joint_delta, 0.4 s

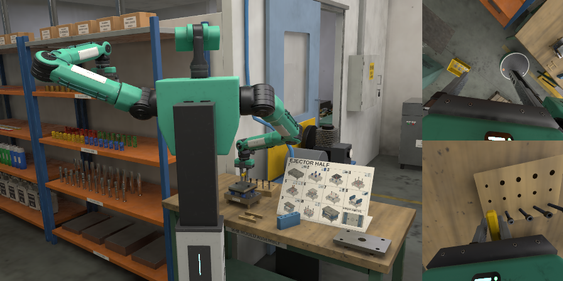R joints 56 26 -82 71 -117 74 70, 633 -166 80, 0 -1 -100, -39 -92 1, 25. L joints 42 123 -18 120 125 -100 17, 301 504 642, 0 0 -100, 0 -100 0, 110. Torso joints 867. Base. Camera -1424 -196 773, 97 11 -22, 10 -99 -4

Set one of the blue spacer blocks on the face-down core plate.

R528525512559516546521500 B500500500
